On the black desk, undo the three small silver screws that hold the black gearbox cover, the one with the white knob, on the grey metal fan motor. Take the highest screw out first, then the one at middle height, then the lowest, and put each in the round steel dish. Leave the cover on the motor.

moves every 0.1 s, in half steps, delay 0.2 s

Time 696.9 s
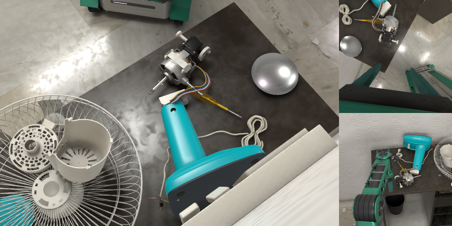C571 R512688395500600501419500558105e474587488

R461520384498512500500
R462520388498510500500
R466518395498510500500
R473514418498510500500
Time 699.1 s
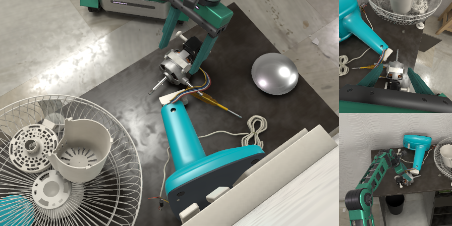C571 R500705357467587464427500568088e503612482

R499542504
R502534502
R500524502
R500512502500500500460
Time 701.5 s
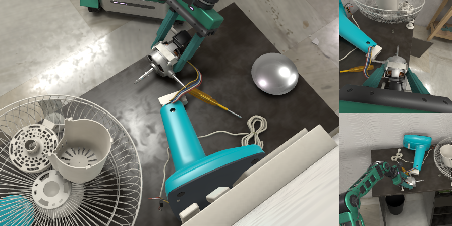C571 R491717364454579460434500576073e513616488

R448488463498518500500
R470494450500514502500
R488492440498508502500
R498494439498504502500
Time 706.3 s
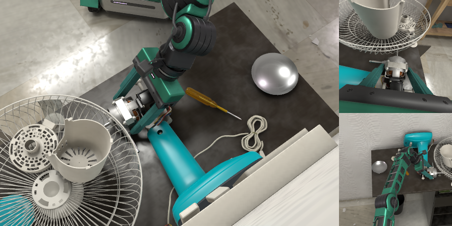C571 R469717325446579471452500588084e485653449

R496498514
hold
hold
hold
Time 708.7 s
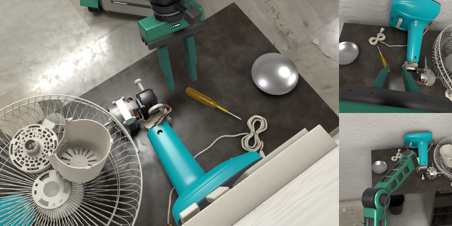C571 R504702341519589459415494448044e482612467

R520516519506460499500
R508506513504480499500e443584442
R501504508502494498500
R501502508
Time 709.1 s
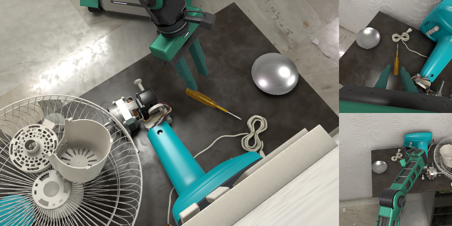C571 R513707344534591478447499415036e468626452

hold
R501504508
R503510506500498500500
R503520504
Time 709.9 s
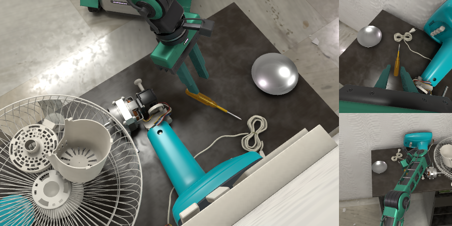C571 R514712342535591480449500414036e467633448

R504544503
R505532507
R501524508
R501514510
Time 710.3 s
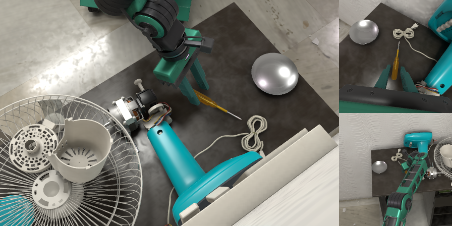C571 R515721340535591480450501413036e466639446

R501504510
hold
R501502510500500500464
hold
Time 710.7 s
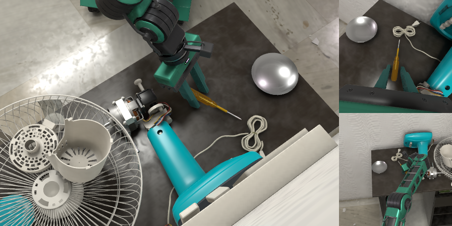C571 R515724340535591480450501413036e467640446

hold
hold
hold
hold
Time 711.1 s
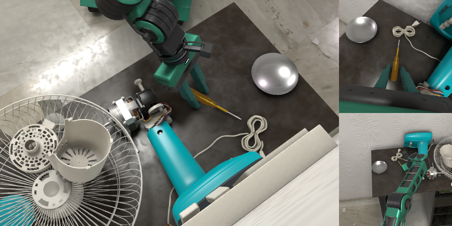C571 R515724340536591480450501413036e467640446

hold
hold
hold
hold
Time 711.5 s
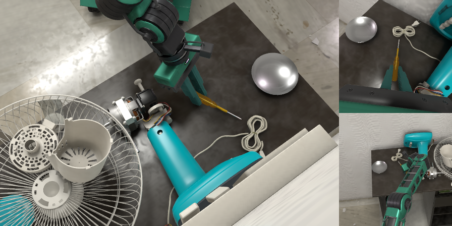C571 R515724340536591480450501413017e467640446

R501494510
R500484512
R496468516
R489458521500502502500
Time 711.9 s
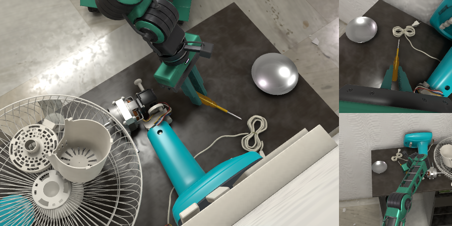C571 R515723340536591480450501413017e466640446

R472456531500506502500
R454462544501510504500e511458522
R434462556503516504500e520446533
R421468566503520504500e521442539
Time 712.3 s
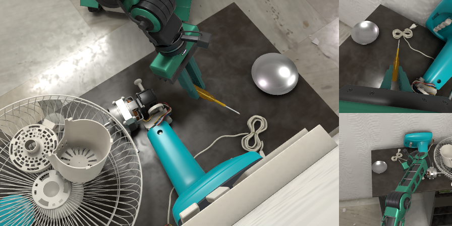C571 R510715343535591479447500415019e470627452

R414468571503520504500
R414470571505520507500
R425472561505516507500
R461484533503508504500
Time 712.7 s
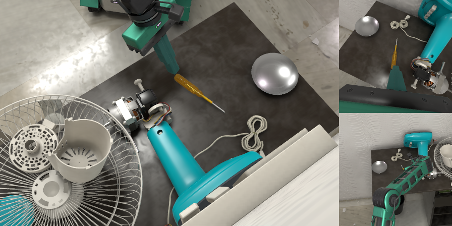C571 R496709354530592476437501422000e475613463

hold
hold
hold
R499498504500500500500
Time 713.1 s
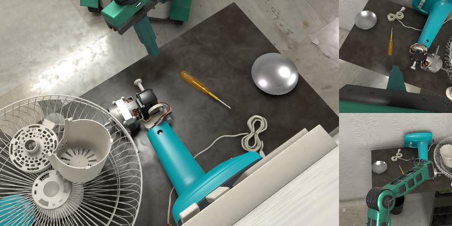C571 R486705362527593476432501427000e476605470

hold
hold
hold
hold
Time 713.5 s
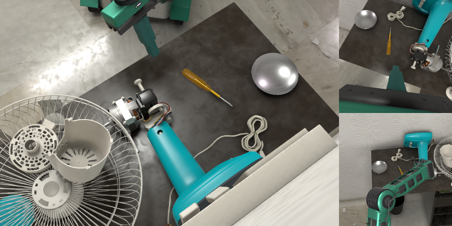C571 R486705362526593476432501427000e476605469

R514500500498498500536
R529500494498496498500
R552502485496492497500
R565502478496490497500
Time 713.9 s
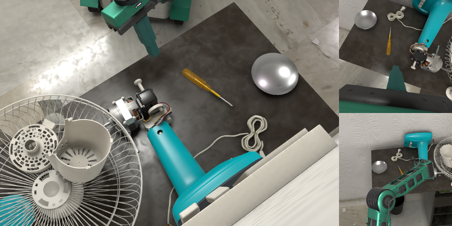C571 R487705361527593476432501427000e477605469

R578502476496488497500
R572504475497488496500
R559502482497490496500
R536500491496494497500
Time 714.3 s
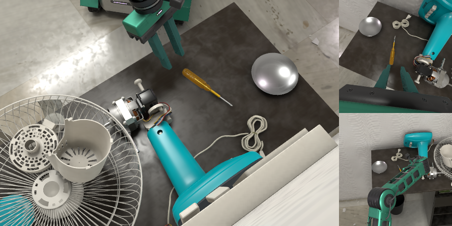C571 R502706356531592477438501421036e477612464

R520498499
hold
R502498502
R501498504
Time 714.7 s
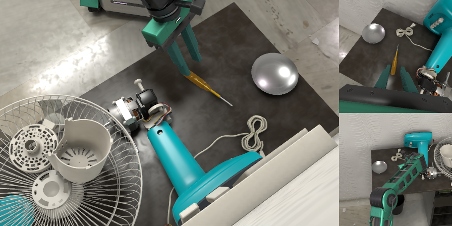C571 R509707353533591476441500419036e477614463

hold
hold
hold
R501498504
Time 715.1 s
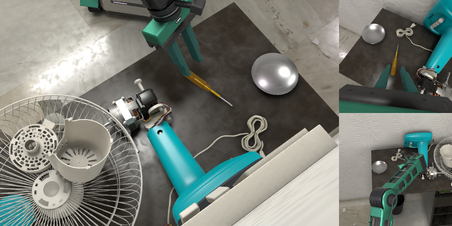C571 R509707353533591476441500419036e478614463

hold
hold
R501508504
R506518503500502500500
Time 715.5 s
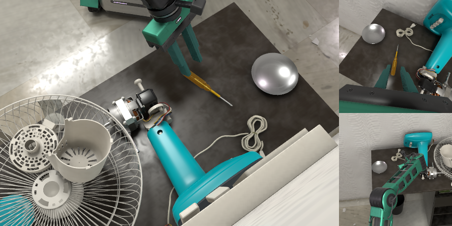C571 R509707353533591476441500419036e478614463

R510536501500504500500
R512548500498506500500e514552472
R510552499498506500500
R510546499
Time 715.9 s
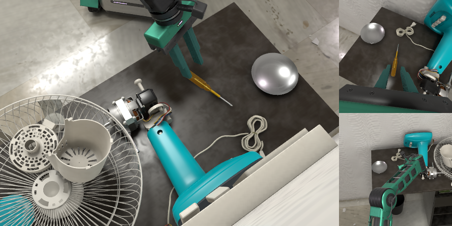C571 R510711353533591476440500420036e479615463

R504538501500502502500
R502528502500502502500
R501518504
R499510504
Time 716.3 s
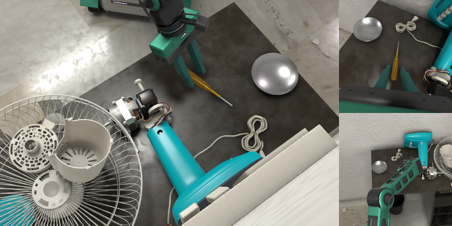C571 R512721352532591475438500422036e484620462

hold
hold
R502500502500500500464
hold
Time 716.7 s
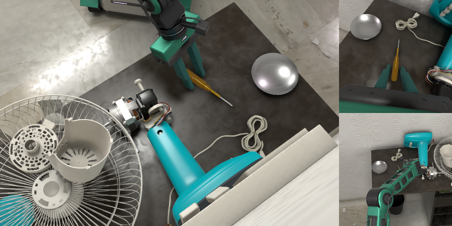C571 R512724352532591474437500422036e485621462

hold
hold
hold
hold
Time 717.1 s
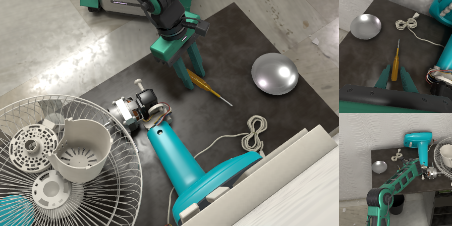C571 R512724352532591475437500422032e484621461

hold
hold
R500492502
R499480504
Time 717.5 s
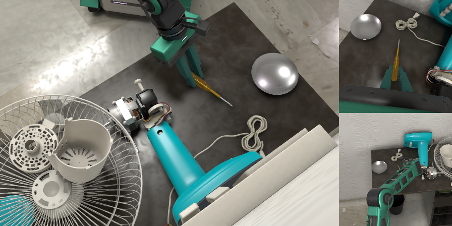C571 R512724352532591475437500422020e484621461

R495464507
R486454512500502500500
R465452524502506502500
R443452535504510503500
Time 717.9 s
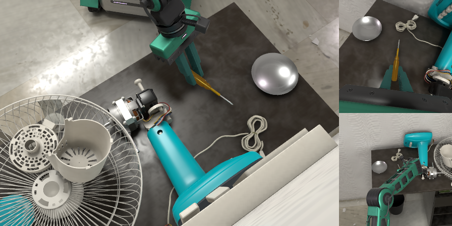C571 R512721353532591474437500422020e484619462

R424458544503514504500e484474512
R408460552505516505500e486470516
R408460556505516505500e482472516
R404462558505516505500
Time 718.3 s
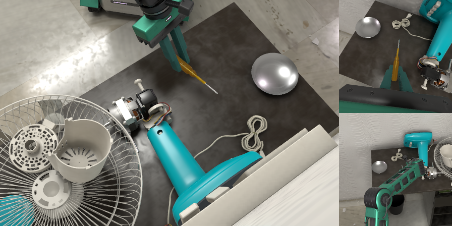C571 R500711359529592473432500427020e482609469

R404462558507516505500
R402464554507516505500
R406470540505516507500
R412484525505516507500e475508478
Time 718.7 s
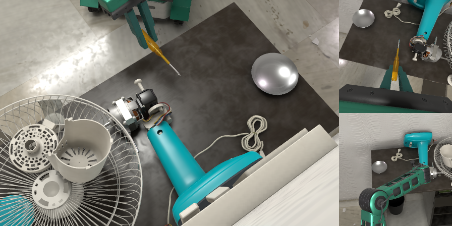C571 R480704370523594474424501436020e479598478

R421500500505514505500e472530454
R432514479504512503500
R456518466502508502500
R483514461500506502500
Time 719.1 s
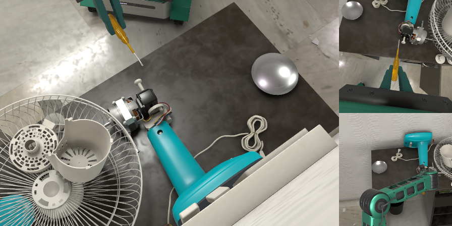C571 R459701374516595475416500446020e473596477

R507512463
R515506466
R517504476
R512500483
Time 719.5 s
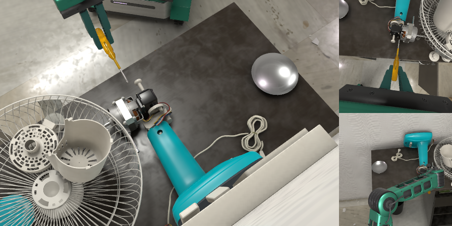C571 R456704366515596475414500449020e470600472

hold
hold
hold
hold
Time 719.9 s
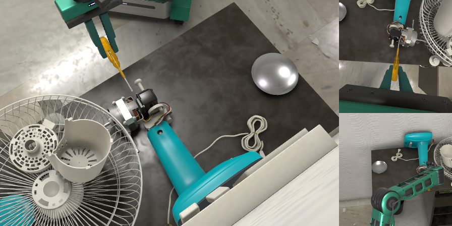C571 R459705362515596475414500449020e470602469

hold
R502498502
hold
hold
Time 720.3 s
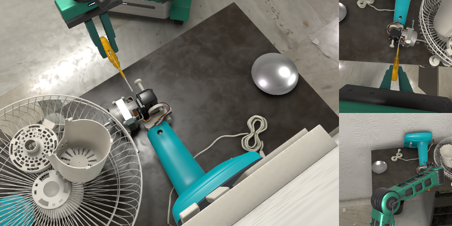C571 R459705362515596475414500449020e470602469

R500496502
hold
R501498504
R507504509502500500500
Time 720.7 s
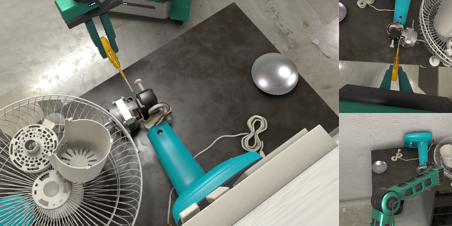C571 R459705362515596475414500449020e470602469

R511506511504502503500
R511504508
R508500503
hold
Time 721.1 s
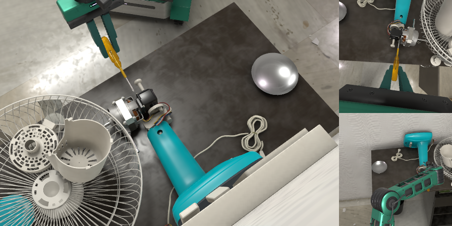C571 R460706363514596476414500449020e470603469

R500498502
hold
hold
R502498502
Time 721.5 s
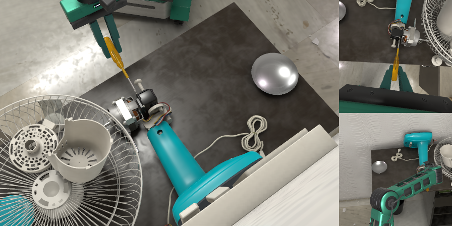C571 R461706363514596477414500449020e471603469

R502498500
R502498498
R504498497
R507498495
R507498495
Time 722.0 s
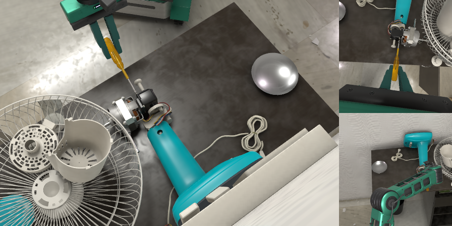C571 R461706362514596477414500450020e471603469

hold
hold
R504500497490500511500
R504498497482498526500
